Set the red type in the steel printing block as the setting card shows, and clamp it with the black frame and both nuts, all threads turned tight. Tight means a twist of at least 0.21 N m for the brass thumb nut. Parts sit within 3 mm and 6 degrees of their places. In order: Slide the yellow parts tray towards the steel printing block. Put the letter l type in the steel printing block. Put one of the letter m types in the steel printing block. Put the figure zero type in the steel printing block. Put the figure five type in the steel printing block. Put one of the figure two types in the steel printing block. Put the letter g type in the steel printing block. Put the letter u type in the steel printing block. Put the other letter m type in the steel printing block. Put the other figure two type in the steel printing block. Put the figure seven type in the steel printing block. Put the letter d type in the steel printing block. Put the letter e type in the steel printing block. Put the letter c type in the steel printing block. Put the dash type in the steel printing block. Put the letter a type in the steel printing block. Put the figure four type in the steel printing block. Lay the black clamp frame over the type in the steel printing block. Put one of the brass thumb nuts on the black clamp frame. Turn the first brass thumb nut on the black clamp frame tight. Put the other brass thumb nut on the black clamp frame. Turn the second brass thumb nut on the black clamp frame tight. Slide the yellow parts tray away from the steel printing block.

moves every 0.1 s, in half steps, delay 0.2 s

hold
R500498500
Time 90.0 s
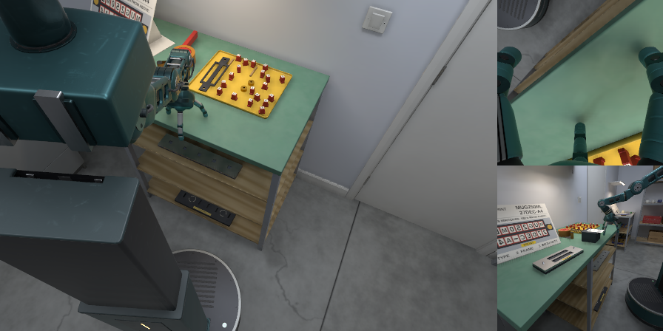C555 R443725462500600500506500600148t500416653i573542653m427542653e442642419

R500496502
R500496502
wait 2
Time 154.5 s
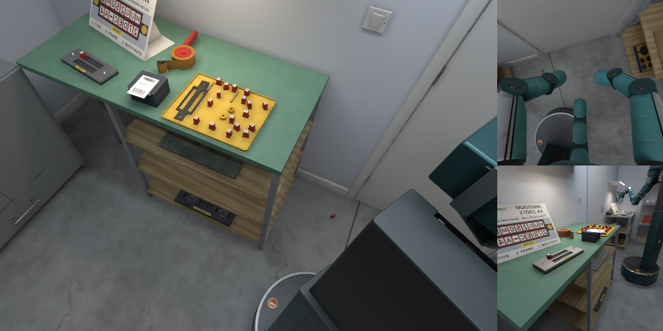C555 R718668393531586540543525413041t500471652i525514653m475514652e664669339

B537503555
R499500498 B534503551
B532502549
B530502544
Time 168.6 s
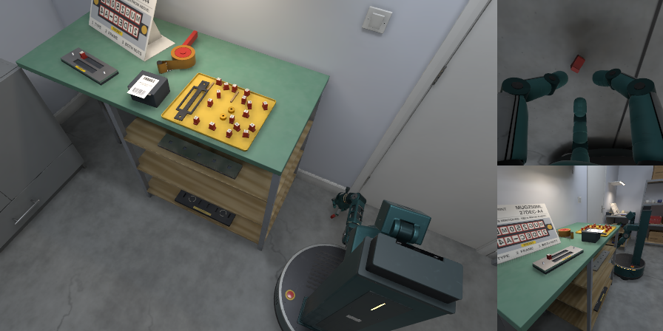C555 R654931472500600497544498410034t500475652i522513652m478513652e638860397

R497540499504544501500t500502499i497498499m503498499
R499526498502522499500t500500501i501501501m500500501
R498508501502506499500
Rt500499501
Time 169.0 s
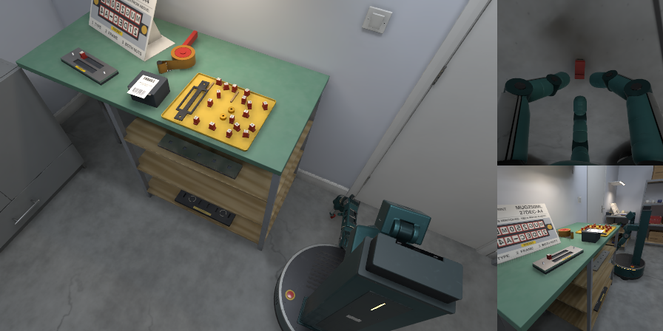C555 R653940471497600498501498400029t500477652i519511652m481511652e636861395

hold
R500504500
R499522498499498498500
R499538498
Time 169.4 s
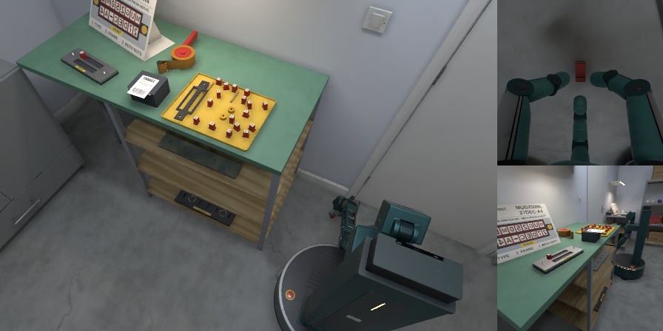C555 R653940472498600499500499400031t500476653i520512653m480512653e635862395

R500538500500498500500
R500532500
R500526500
R499522498
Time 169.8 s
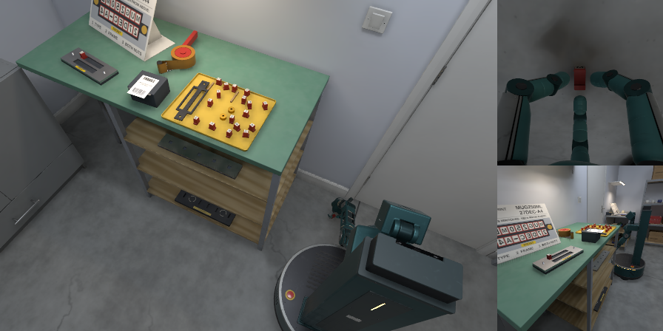C555 R653948471498600499502499400031t500476653i520512653m480512653e637859399

R500512500
hold
hold
Rt500504500i497498500m503498500
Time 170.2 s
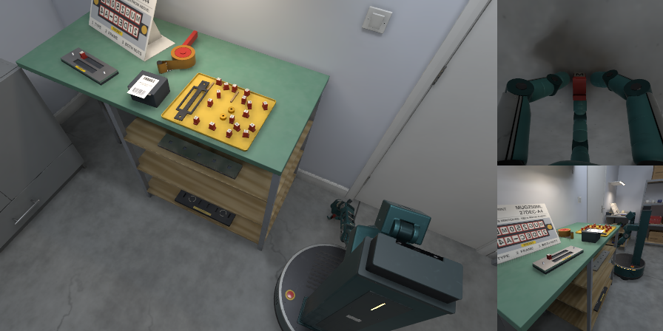C555 R653952471498600499502499400031t500476653i520512653m480512653e638857402

Rt500509500i492496500m508496500
Rt500503499i497498499m503498499
Rt500505498i494496497m506496497
Rt500502499i499499499m502499499
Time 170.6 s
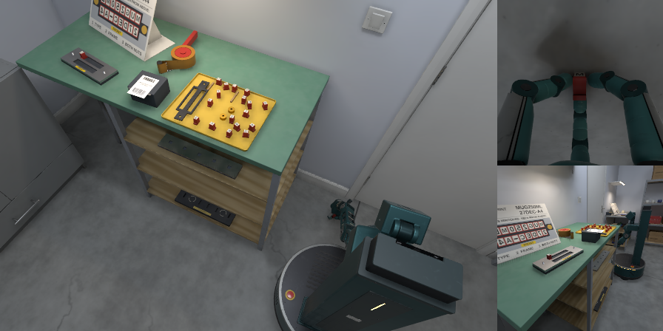C555 R653951471498600499502499400020t500482653i516509653m484509653e638857402

Rt500505499i496497499m504497499
R500498500t500504499
R500484500
R500468500
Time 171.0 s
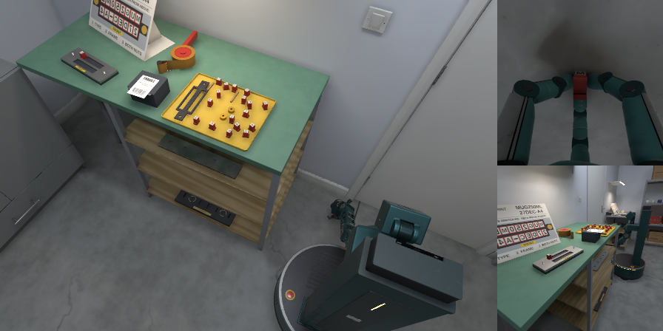C555 R653951471498600499502499400017t500483652i515509652m485508652e637857401

R500454500
R500450500
R500468500
Ri495497498m504498498
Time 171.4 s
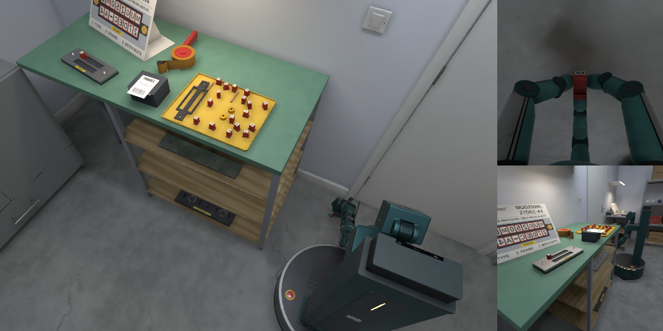C555 R653942471498600499502499400017t500483652i515508652m486508652e635861395

R500500500m505498498
hold
R500494500
R501464504498498501500
R503428508496496501500
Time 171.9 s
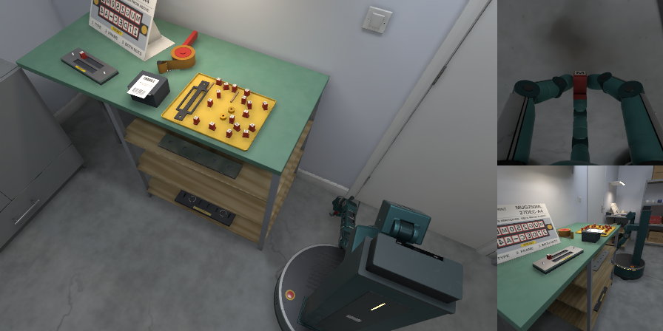C555 R653941471498600499502499400017t500483652i514508652m486508652e635862394

R503396508
R501376504498498501500
R501368502
R500366500
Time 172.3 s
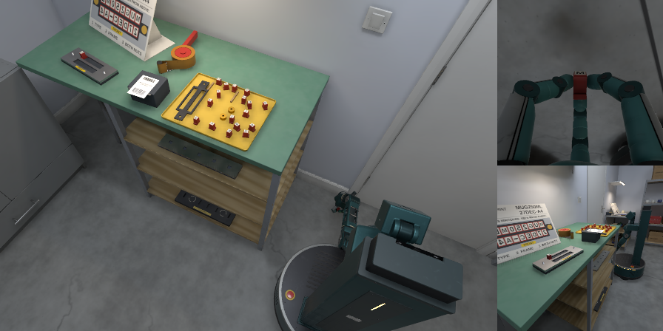C555 R653923472498600498504498400017t500483652i514508652m486508652e635862393

R499366496498502501500
R498370494500502500500
R498394494500502500500
R499424496500502500500
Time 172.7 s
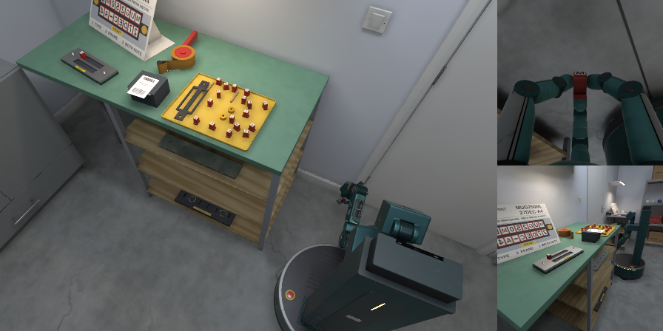C555 R653894472498600498503498400017t500483652i514508652m486508652e636860398

R497460499500502500500
R498486501
R500498500
hold
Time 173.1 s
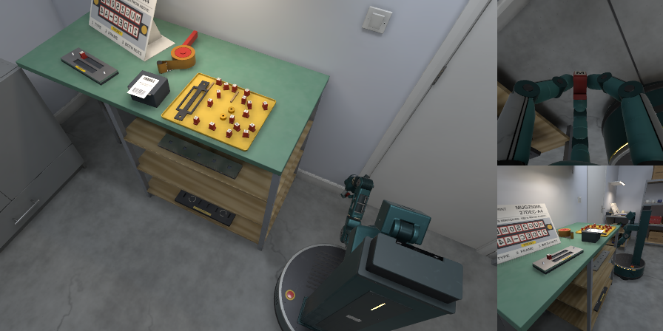C555 R653880471498600499502499400017t500483652i514508652m486508652e637858401

R500500500
R500496500
R500490500e500490500
R500482500e500482500
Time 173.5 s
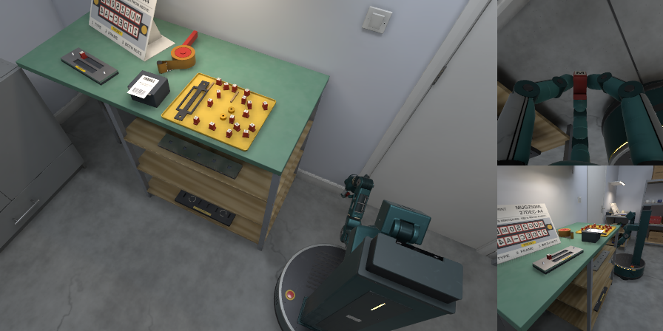C555 R653880471498600499502499400017t500483652i514508652m486508652e637858401

R500476500e499474498
R500470500e500468500
R500464500e500462500
R500456500e501458502
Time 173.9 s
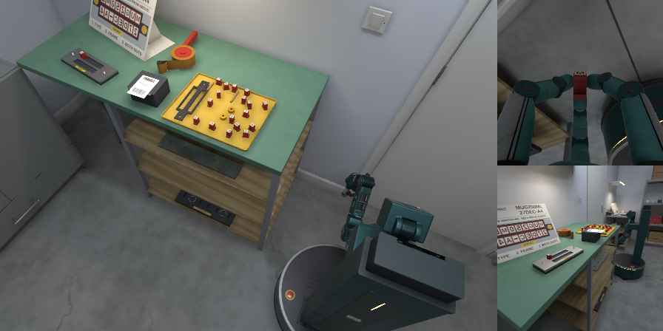C555 R653873471498600499502499400017t500483652i514508652m486508652e637852401

R500450500e501456504
R500450500e501456504
R500454500e501458502
R500460500e500460500
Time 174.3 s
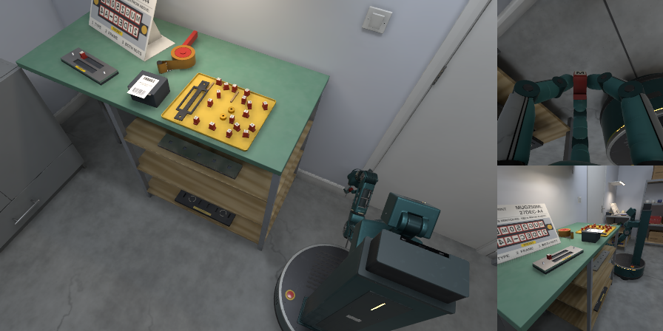C555 R653864471498600499502499400017t500483652i514508652m486508652e638843402

R500462500e500460500
R500460500e500460500
R500458500e500460500
R500460500e500460500
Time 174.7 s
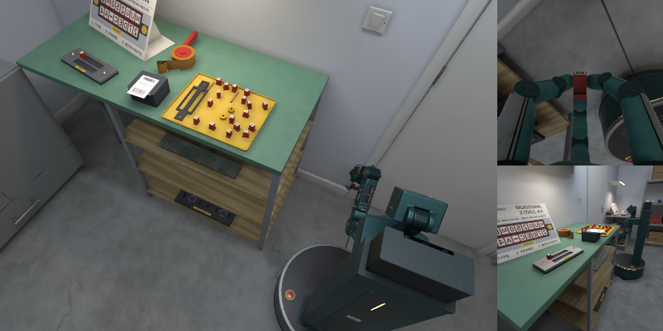C555 R653853471498600499502499400017t500483652i514508652m486508652e638834402

R500460500e500460500
R500460500e500460500
R500462500e500460500
R500460500e500460500
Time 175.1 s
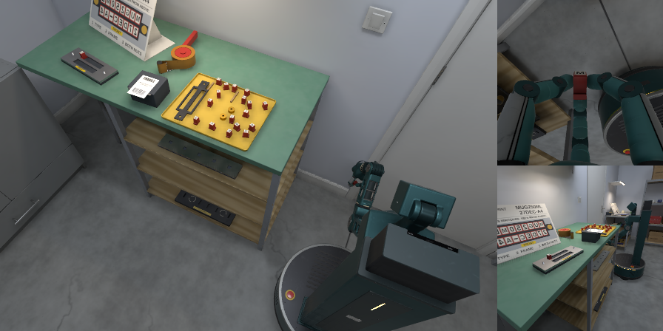C555 R653844471498600499502499400017t500483652i514508652m486508652e638825402

R500460500e500460500
R500460500e500460500
R500462500e500460500
R500462500e500460500
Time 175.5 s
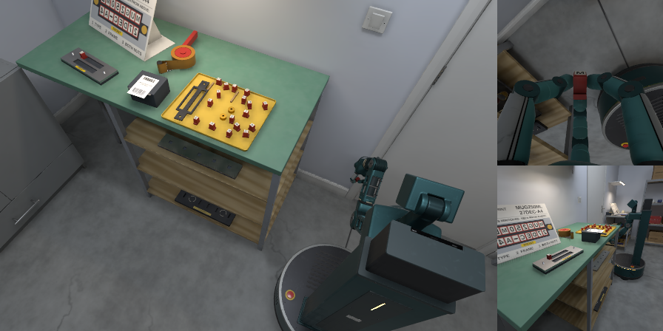C555 R653836471498600499502499400017t500483652i514508652m486508652e638816402

R500458500e500460500
R500458500e500460500
R500460500e500460500
R500460500e500460500
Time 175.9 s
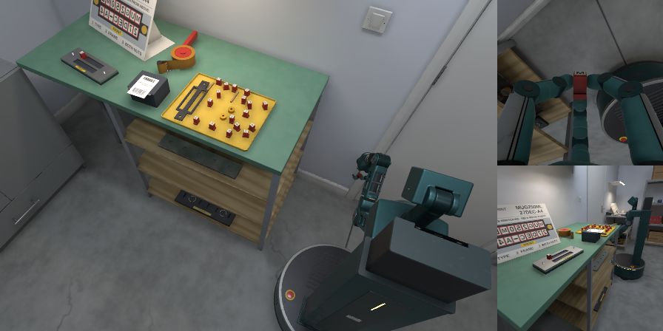C555 R653827471498600499502499400017t500483652i514508652m486508652e638807402

R500460500e500460500
R500462500e500460500
R500460500e500460500
R500460500e500460500
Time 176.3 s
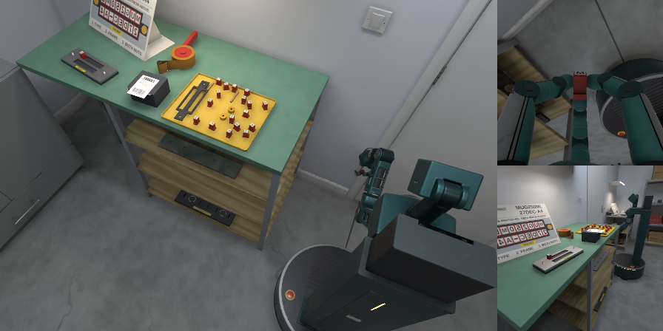C555 R653818471498600499502499400017t500483652i514508652m486508652e638798402

R500458500e500460500
R500460500e500460500
R500460500e500460500
R500462500e500460500
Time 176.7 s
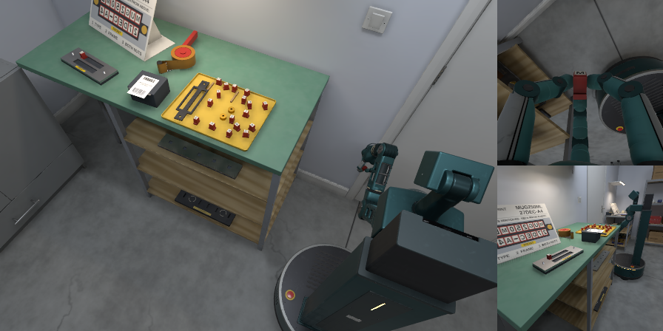C555 R653809471498600499502499400017t500483652i514508652m486508652e638789402

R500460500e500460500
R500458500e500460500
R500460500e500460500
R500462500e500460500
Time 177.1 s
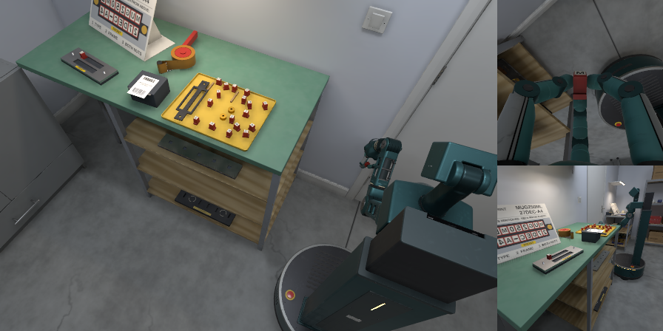C555 R653801471498600499502499400017t500483652i514508652m486508652e638780402

R500464500e499462498
R500468500e499462496
R500476500e498468494
R500482500e499478496
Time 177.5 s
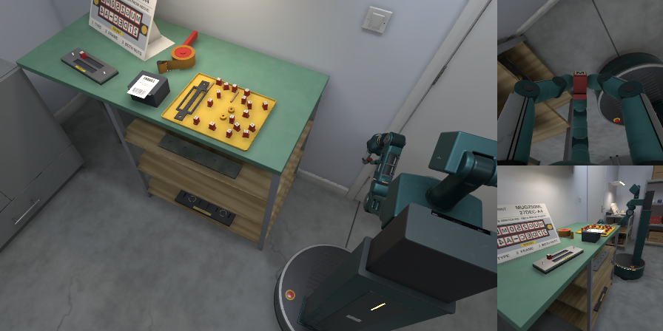C555 R653793471498600499502499400017t500483652i514508652m486508652e638772401

R500490500
hold
hold
hold
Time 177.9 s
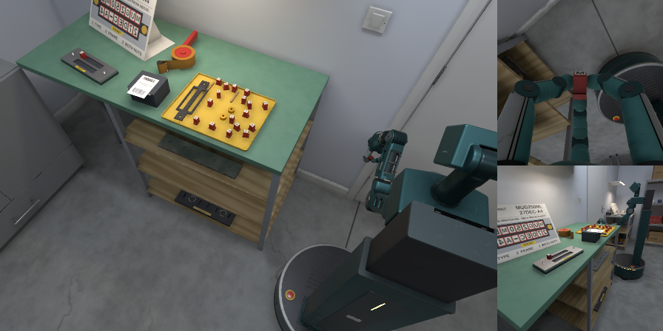C555 R653791471498600499502499400017t500483652i514508652m486508652e637769401

hold
R500496500
R500490500e500490500
R500482500e499482498
R500476500e499476498
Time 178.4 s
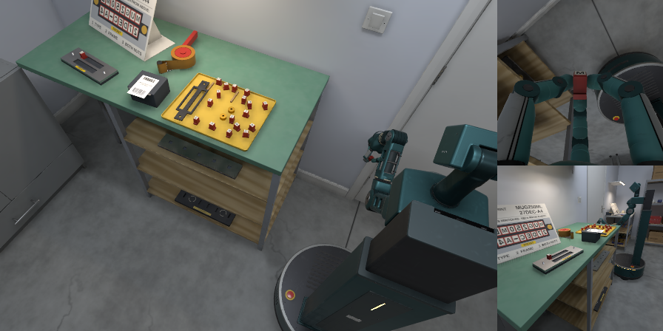C555 R653790471498600499502499400017t500483652i514508652m486508652e637768401

R500470500e500470500
R500464500e500464500
R500458500e500460500
R500452500e501458502
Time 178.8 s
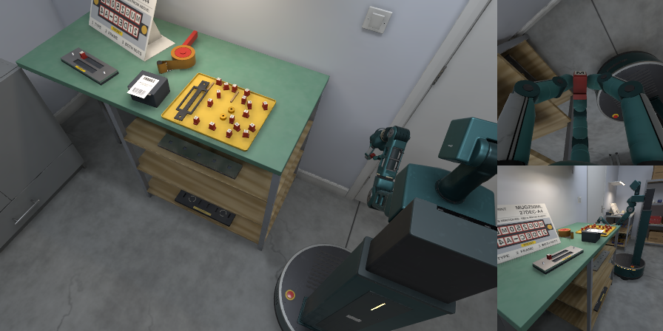C555 R653784471498600499502499400017t500483652i514508652m486508652e637762401

R500448500e501456504
R500452500e501456504
R500458500e500458500
R500460500e499460498
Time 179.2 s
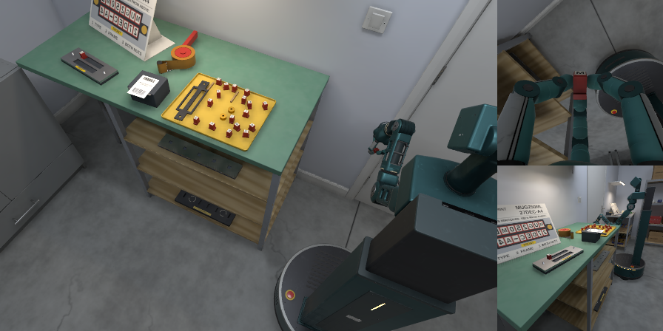C555 R653772471498600499502499400017t500483652i514508652m486508652e638752402

R500460500i495497497m504499498e500460500
R500458500e500460500
R498460501e500460500
R498460501e500460500
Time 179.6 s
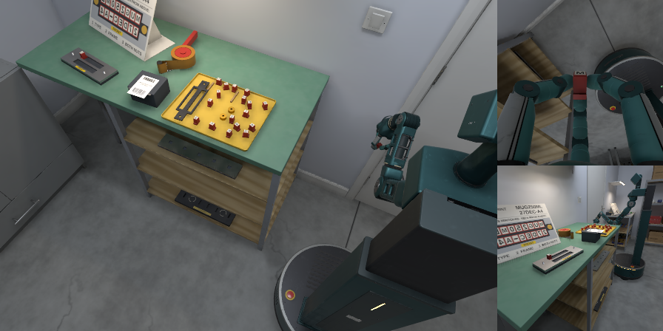C555 R653764471498600499502499400017t500483652i514508652m486508652e638743402

R500462500e499460498
R500458500e500458500
R500458500e500460500
R500460500e500462500
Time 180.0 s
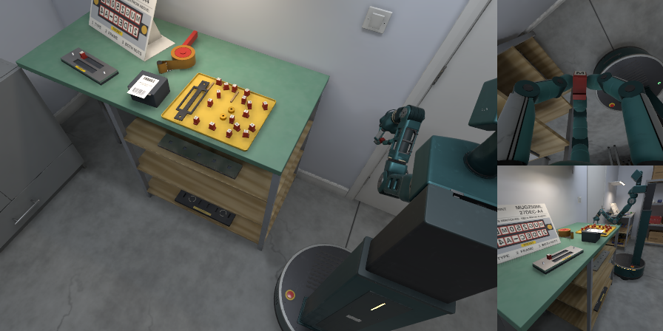C555 R653754471498600499502499400017t500483652i514508652m486508652e638734402

R500462500e500462500
R500462500e499462498
R500462500e499460498
R500458500e500458500
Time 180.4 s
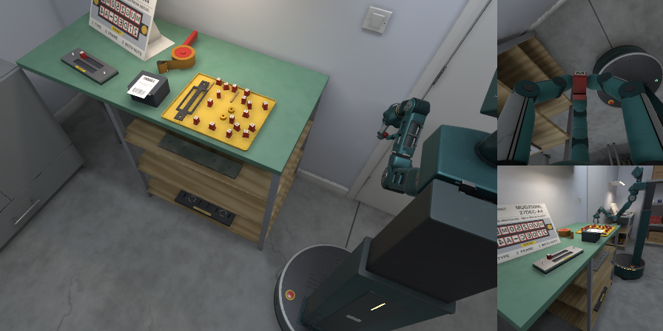C555 R653746471498600499502499400017t500483652i514508652m486508652e638725402

R500458500e500458500
R500456500e500458500
R500456500e500458500
R500458500e500460500
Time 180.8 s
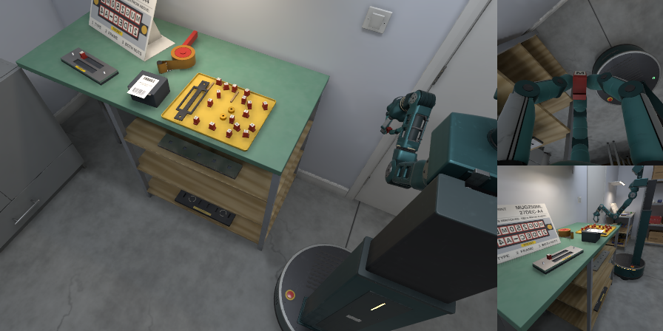C555 R653736471498600499502499400017t500483652i514508652m486508652e638716402

R500462500e499462498
R500462500e499460498
R500456500e500458500
R500456500e500458500
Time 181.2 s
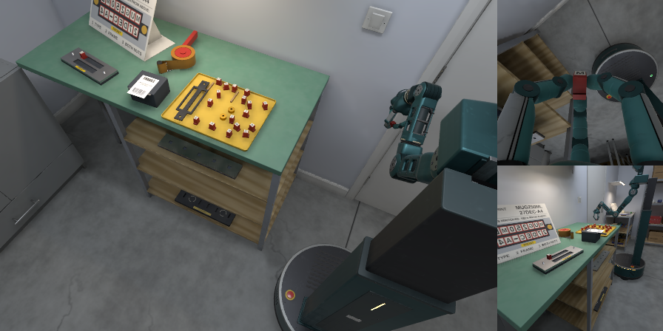C555 R653727471498600499502499400017t500483652i514508652m486508652e638707402

R500460500e500460500
R500462500e499462498
R500462500e500460500
R500458500e500460500
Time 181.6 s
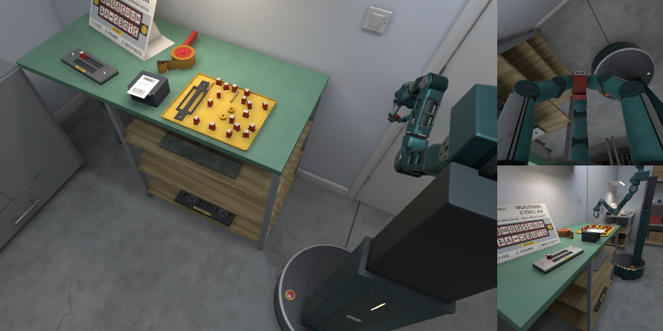C555 R653719471498600499502499400017t500483652i514508652m486508652e638698402

R500460500e500460500
R500460500e500460500
R500460500e499460498
R500462500e499460498
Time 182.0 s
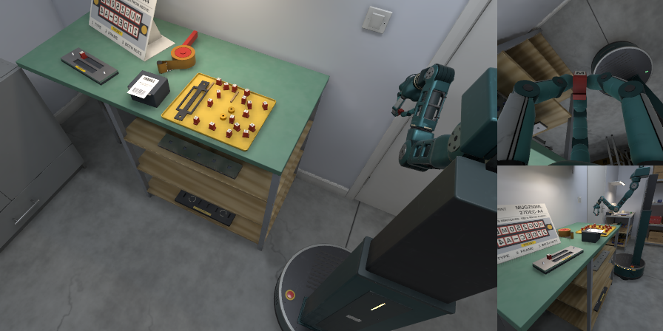C555 R653709471498600499502499400017t500483652i514508652m486508652e638689402

R500470500e498462494
R500478500e498470494
R499484498e499482498
R499490498e500492500
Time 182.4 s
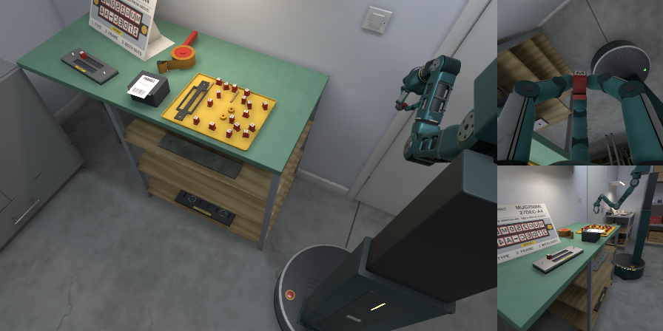C555 R653703471498600499502499400017t500483652i514508652m486508652e637681401

hold
hold
hold
B500500499
B498500494
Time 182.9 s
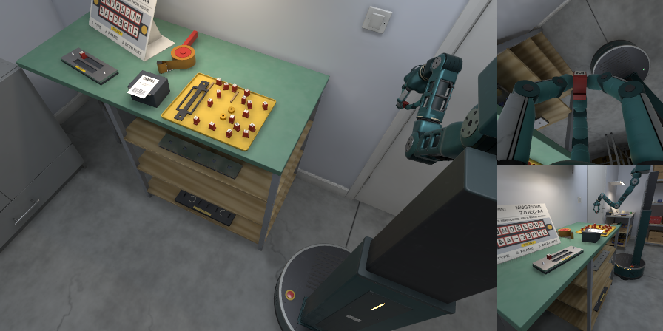C555 R653702471498600499502499400017t500483652i514508652m486508652e637680401

B495500487
B492500479
R501498497 B490500472
B488500465
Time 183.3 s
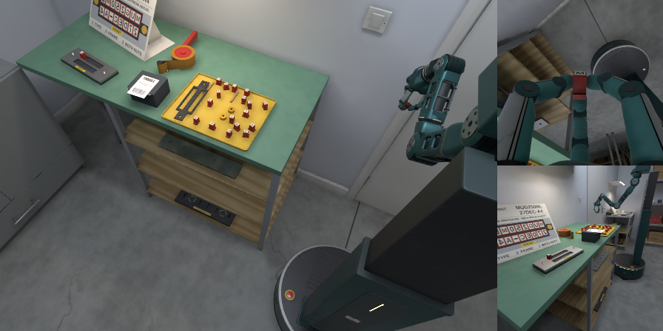C555 R657702468498600499498499400017t500483652i514508652m486508652e639680398

R502498499 B485501458
R502498499 B482501452
B481501448
B479501442
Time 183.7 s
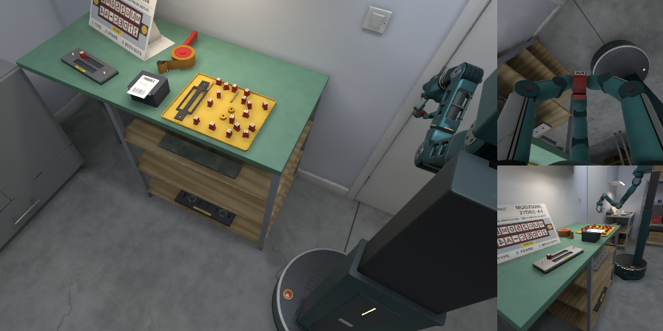C555 R672702454498600499484499401017t500483652i514508652m486508652e644680389

B477501437
B475502432
B474502428
R502500499t500504498i496498498m504499498 B473502425
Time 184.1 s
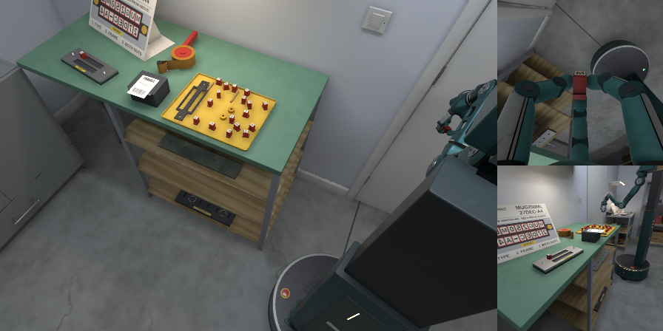C555 R687702434498600500467499405017t500483652i514508652m486508652e648680374

B472502424
B470502421
B470502419
B470503417
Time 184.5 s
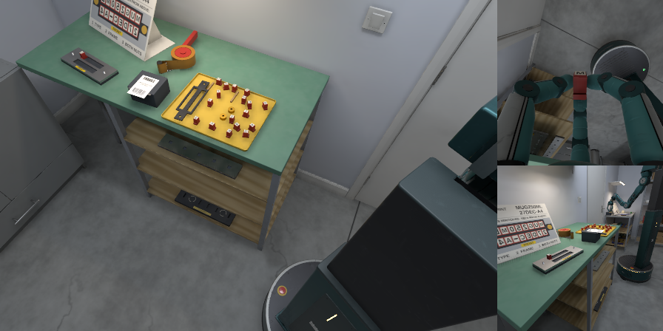C555 R702702404498600500446499416017t500483652i514508652m486508652e650680354

R498498499 B470503417
B470503419
B471502421
R499500502 B471502422
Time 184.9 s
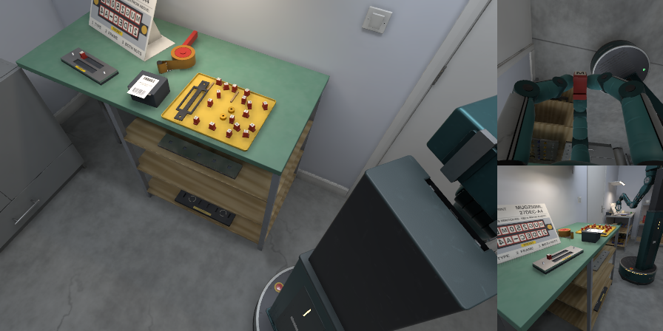C555 R709702363498600501424499435017t500483652i514508652m486508652e646680333

B472502423
B473502426
B474502430
Rm504499499 B475502434
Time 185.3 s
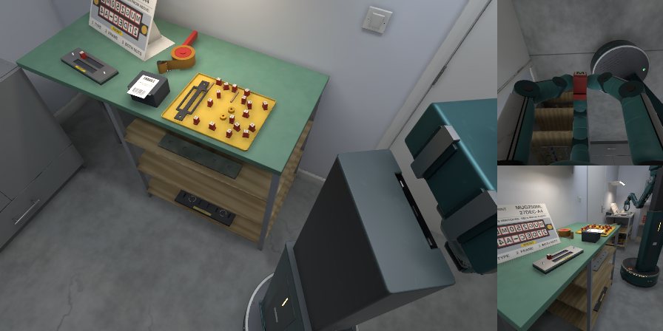C555 R707702334498600501412499452017t500483652i514508652m486508652e638680315

R500500502 B477502438
B480502444
Ri495498498m505499498 B482502450
R502500502 B483501455
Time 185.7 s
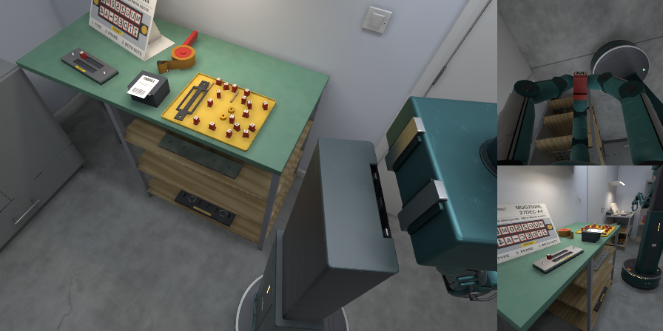C555 R699702305499600502404499471017t500483652i514508652m486508652e628680302

Ri495498498m505499498 B485501461
R500500502i495498498m504499498 B488501467
R500500502i495498498m504499498 B491501474
Ri495498498m504499498 B494501481
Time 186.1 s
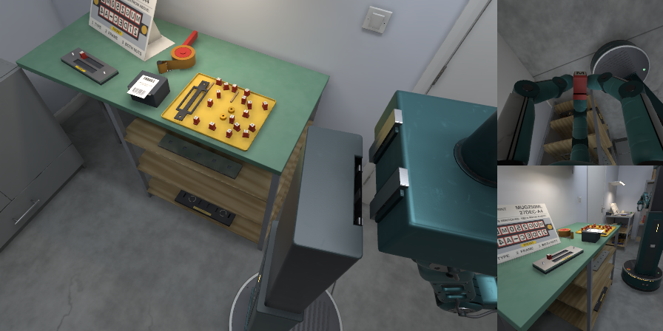C555 R692702291499600502402499482017t500483652i514508652m486508652e621680295

Ri495498498m504499498 B496501488
R502502502m504499499
Rm504499499 B495501497
Ri495498498m505499498 B486501495
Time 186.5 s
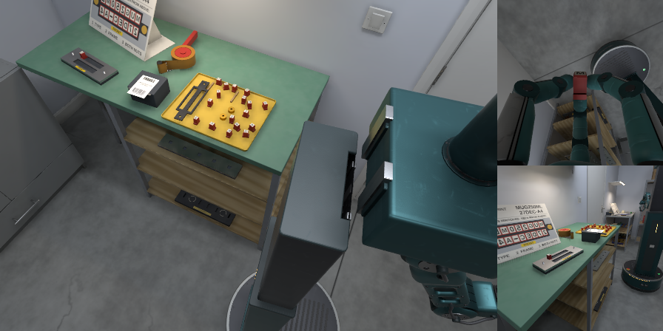C555 R690702287499600502401499485017t500483652i514508652m486508652e619680294

Ri495498498m505499498 B474501494
Ri495498498m505499498 B465501496
Ri495498498m504499498 B456501495
Ri495498498m504499498 B448501493
